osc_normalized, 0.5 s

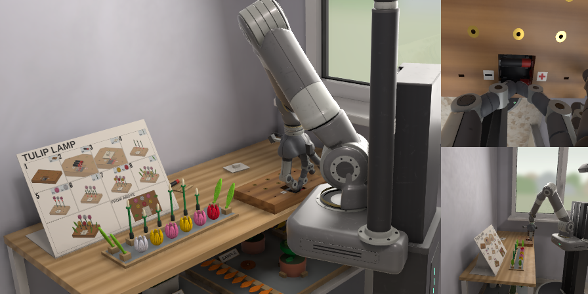R 299 -286 848, -1 -5 -100, -35 -94 5, 0, tips 0 -9 173, 30 109 169, 0 9 177, -30 108 169. Base. Camera -342 1381 1608, 45 -83 -33, -89 -46 -6

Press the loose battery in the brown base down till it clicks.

[0.001, 0.001, -0.022, 0.000, 0.000, 0.000, 1.00, 0.000, 0.006, 0.000, 0.000, -0.051, 0.025, 0.000, -0.007, -0.002, 0.000, -0.038, 0.023, 0.000, 0.000, 0.000]
